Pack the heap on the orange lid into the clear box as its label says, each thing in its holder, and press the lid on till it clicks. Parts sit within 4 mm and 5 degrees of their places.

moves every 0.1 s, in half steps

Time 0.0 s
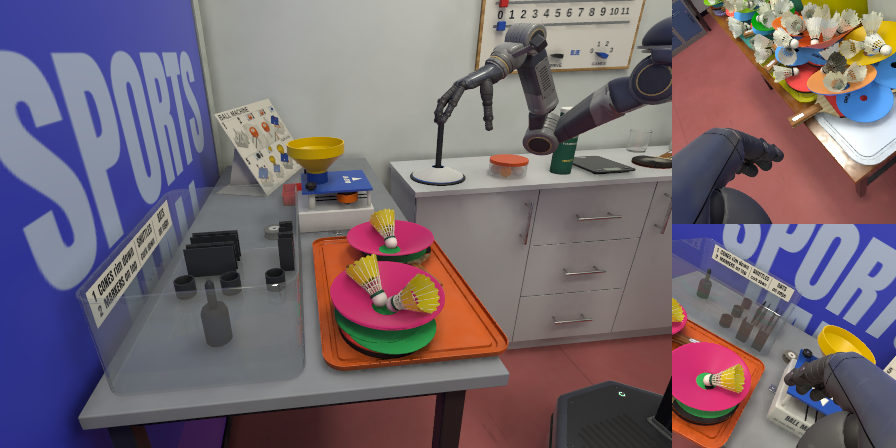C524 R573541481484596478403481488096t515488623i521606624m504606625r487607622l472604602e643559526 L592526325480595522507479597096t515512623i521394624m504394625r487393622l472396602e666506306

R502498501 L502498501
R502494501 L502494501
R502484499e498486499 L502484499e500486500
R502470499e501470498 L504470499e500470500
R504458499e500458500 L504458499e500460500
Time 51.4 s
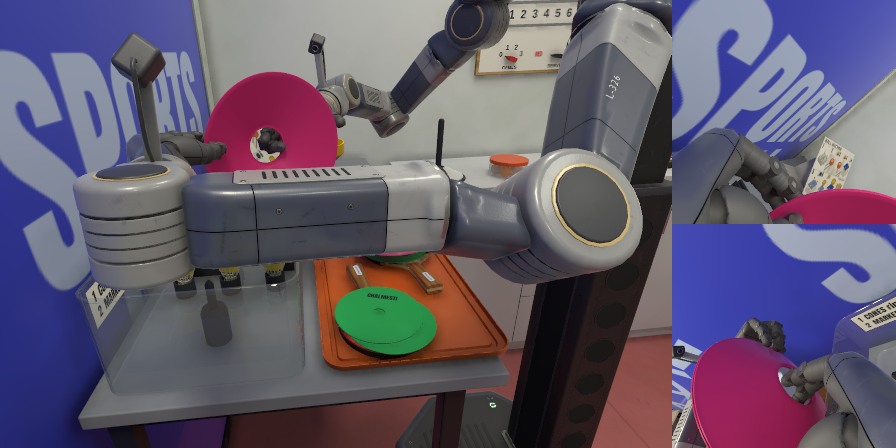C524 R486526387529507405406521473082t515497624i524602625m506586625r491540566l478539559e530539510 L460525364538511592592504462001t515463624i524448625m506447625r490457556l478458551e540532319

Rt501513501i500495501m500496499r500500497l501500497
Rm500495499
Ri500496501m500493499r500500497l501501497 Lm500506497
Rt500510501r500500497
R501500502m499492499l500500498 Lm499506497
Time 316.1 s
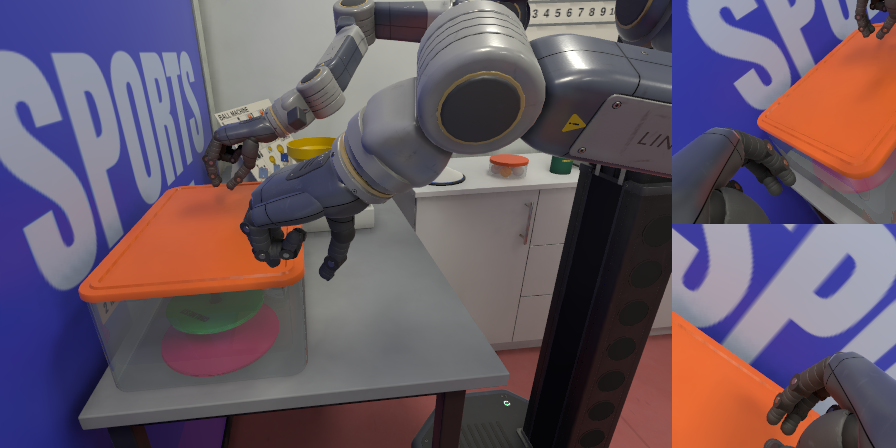C524 R446553418458591498409458493011t515534624i523560625m506560625r490540566l479539560e510486494 L491547334486596526590523463040t515480625i524425625m506425625r490460566l479461560e592522300

R529500415495490517500e483526443 L608468487494534544500
R523516440 L610468488490528543500
R513512470499500502500 L590474492489518532500
L565480498490510520500
R499500504 L554482501492508514500e511556563
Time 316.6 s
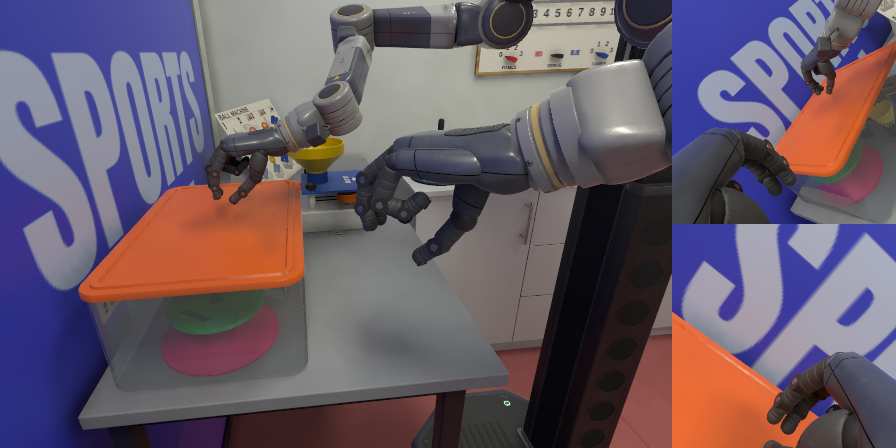C524 R450554407453588496412453491012t515534624i523561626m506560625r490540566l479539560e508491484 L514539331461590521570544444040t515480625i524425625m506425625r490460566l479461560e618536314

L552482498492506512500e473586586
L536492498494504507500e469562564
L515500498e483522522
Le494502500
hold
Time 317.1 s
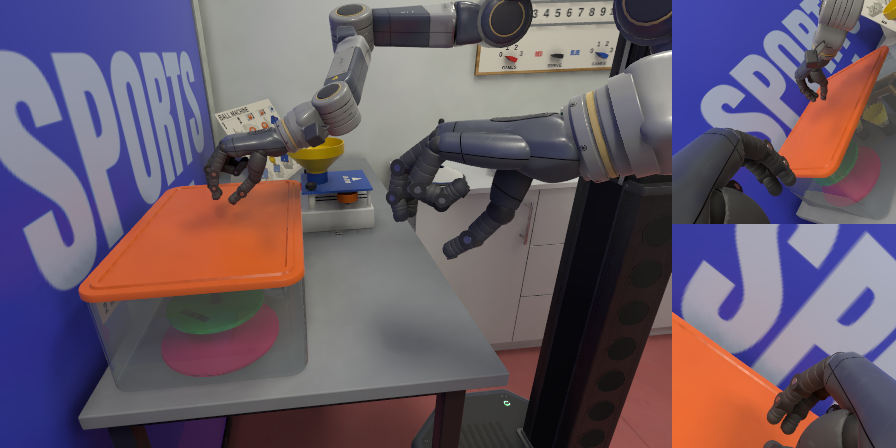C524 R449555407454588496412453491012t515534624i523561626m506560625r490540566l479539560e508491483 L519538331458588519567545441040t515480625i524425625m506425625r490460566l479461560e614548327

hold
hold
L503498505
R503498505 L503498505
L503498505
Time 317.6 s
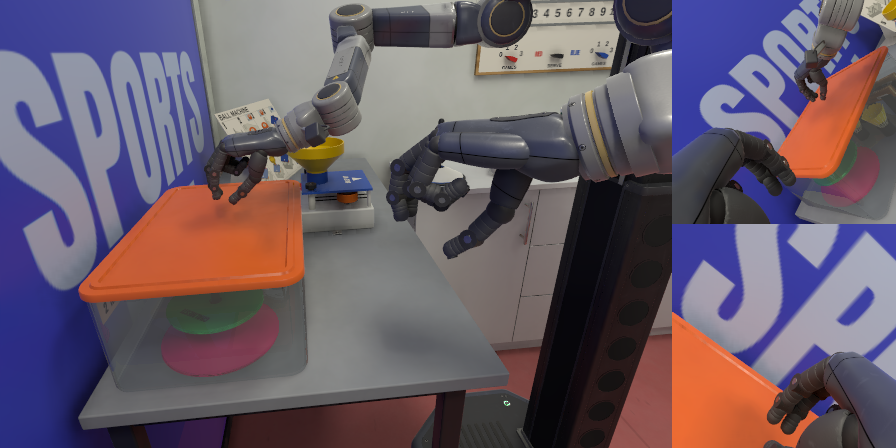C524 R449555407454588496412453491012t515534624i523561626m506560625r490540566l479539560e508491484 L519538331458589519567545441040t515480625i524425625m506425625r490460566l479461560e614548327

hold
hold
R502514499
R503530497498500501500
R502534499
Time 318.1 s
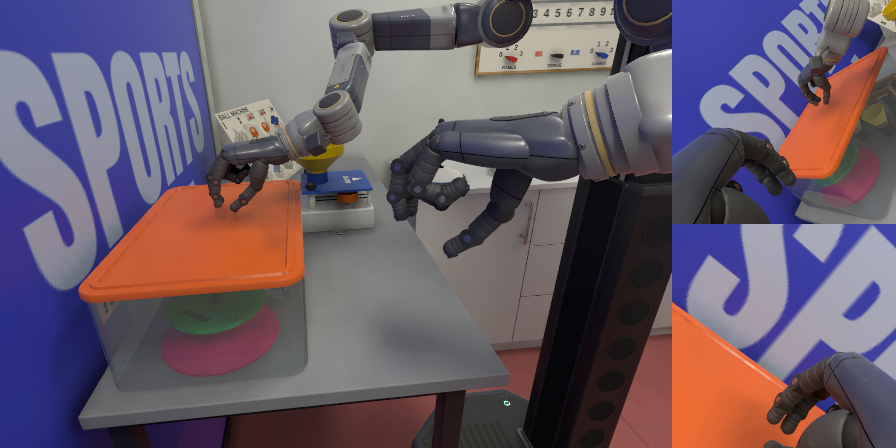C524 R450559406453588495412453491012t515534624i523561626m506560625r490540566l479539560e508493483 L520538331458589519567545441040t515480625i524425625m506425625r490460566l479461560e614548327

R504532501
R505538504e501522490
R507548504e501526488
R505562505t500491503e503530490
R501568504t499483506
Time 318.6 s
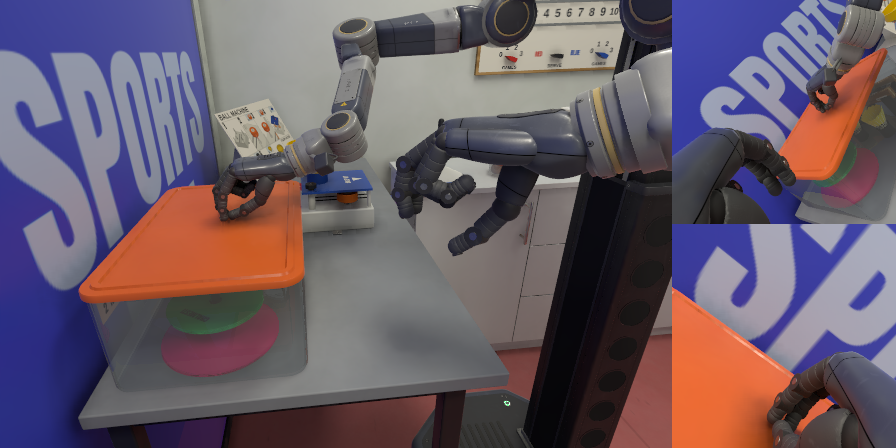C524 R451565406450586494414450492000t516551618i523561626m506561624r490540566l479539560e508499481 L521537331457588519567545441040t515480625i524425625m506425625r490460566l479461560e614548327

R501564504i500499499
R497558503t499485506i500496499m500497500r500501499l500500499
R493530502t499486506i500494499m500495500r500500498l500500498
R491498504r500500497l500500497
R489468503e497464510
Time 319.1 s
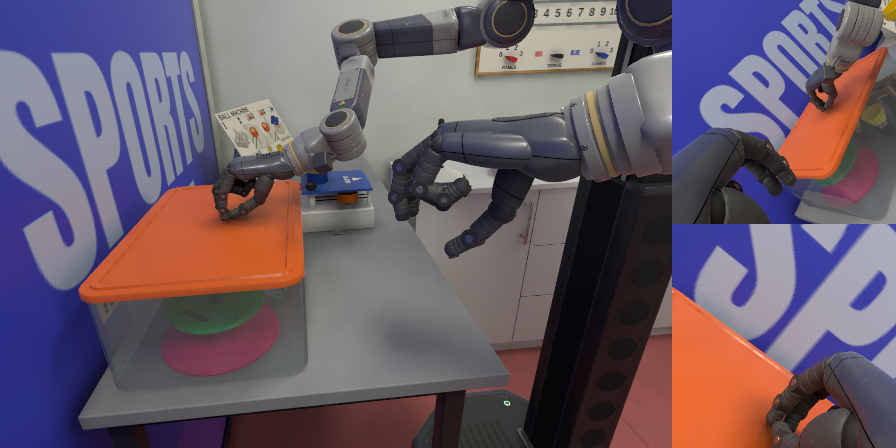C524 R450563406452588494413452491000t517546620i524557625m507559624r491540564l479539557e508499482 L519538331458589519567545441040t515480625i524425625m506425625r490460566l479461560e613549327

R496442507t499491504m499497499r500501498l500501498e497454510
R532438526t499490503i500504500m500502501r500500502l500500502e503454534
R570448545t499493502e508462552
R580456556499500502500e514470560
R577460557t500499500r499500501l500500501e517474557
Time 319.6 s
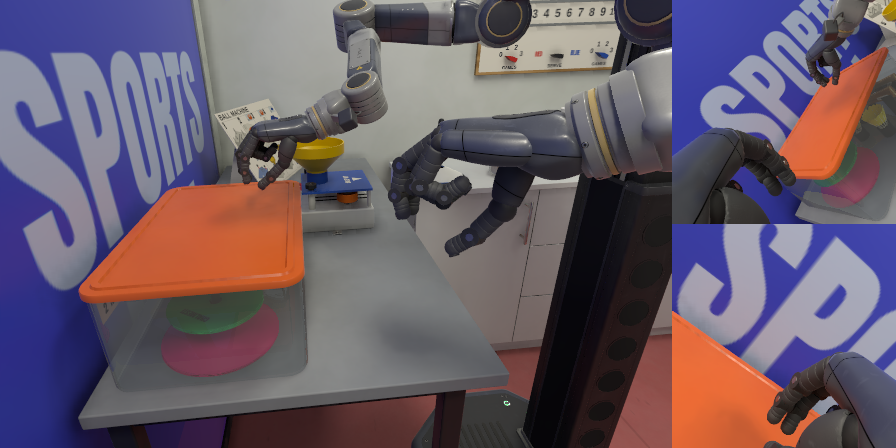C524 R463549416452588494413452491012t515533624i524561625m507560625r491540565l478539559e510488492 L520537331458589519567545441040t515480625i524425625m506425625r490460566l479461560e614548327

R576462555501500502500e518474553
R576464553e520474547
R578462554499500502500e522470546
R578460554e525472545
R580460556e529474546
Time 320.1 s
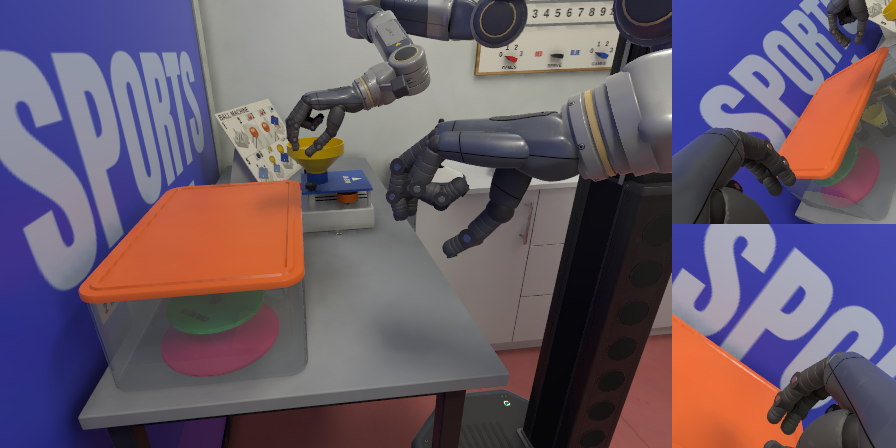C524 R484539430451587494414451491012t515534624i524561625m507560625r490540566l478539559e515480506 L520538331458589519567545441040t515480625i524425625m506425625r490460566l479461560e614548327

R572464552499500502500e527474537
R545478532e517486521
R516492511
hold
hold
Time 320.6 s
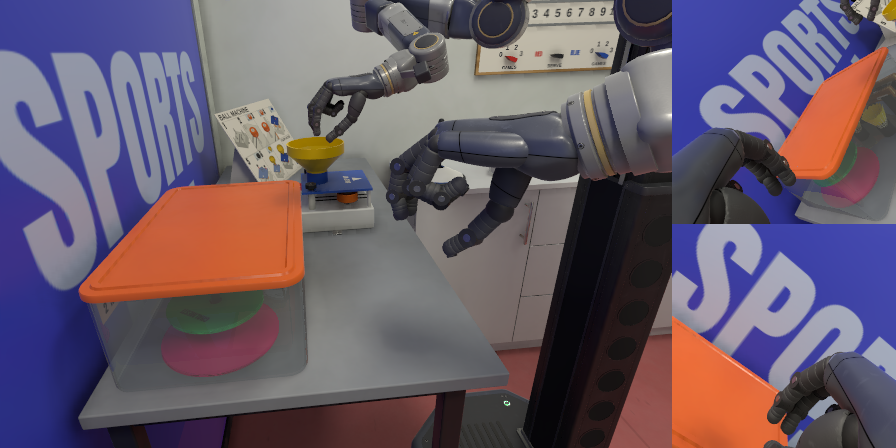C524 R492535436450587494414450491012t515534624i524561625m507560625r490540566l478539559e519477512 L519538331458589519567545441040t515480625i524425625m506425625r490460566l479461560e614548327

R502500501
hold
hold
R504500501
hold
hold
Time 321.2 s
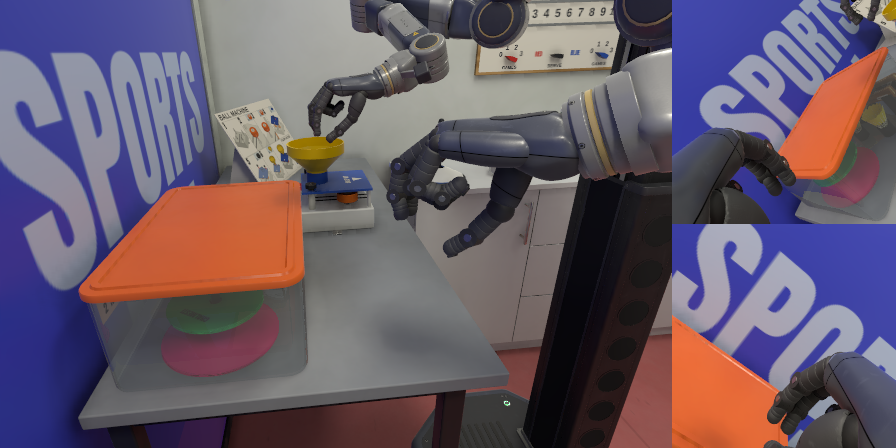C524 R492535436450587494414450491012t515534624i524561625m507560625r490540566l478539559e519477511 L520538331458589519567545441040t515480625i524425625m506425625r490460566l479461560e614548327

R502492501t500495500i500504500m500505500
R504484501t500486500i500513500m500514500
R504482501m500513500
R501482502t500491500i500508500
R501480502
